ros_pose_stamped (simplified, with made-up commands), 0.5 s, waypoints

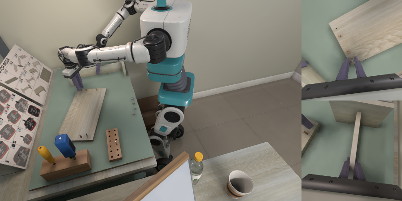R 596 -104 799, 30 17 -94, 50 -87 0, 16. L 604 121 820, 0 0 -100, 4 100 0, 22. Base. Camera -105 863 1534, 20 -69 -69, -97 -25 -4
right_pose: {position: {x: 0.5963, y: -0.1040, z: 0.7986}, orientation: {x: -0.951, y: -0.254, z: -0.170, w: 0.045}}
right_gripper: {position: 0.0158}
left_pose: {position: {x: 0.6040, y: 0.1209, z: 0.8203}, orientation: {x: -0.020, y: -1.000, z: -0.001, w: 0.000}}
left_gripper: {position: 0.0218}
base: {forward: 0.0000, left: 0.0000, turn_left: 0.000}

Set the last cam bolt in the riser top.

right_pose: {position: {x: 0.5962, y: -0.1038, z: 0.7979}, orientation: {x: -0.951, y: -0.254, z: -0.169, w: 0.048}}
right_gripper: {position: 0.0000}
left_pose: {position: {x: 0.5971, y: 0.1271, z: 0.8538}, orientation: {x: -0.018, y: -1.000, z: -0.001, w: 0.000}}
left_gripper: {position: 0.0278}
base: {forward: -0.0001, left: 0.0000, turn_left: 0.000}
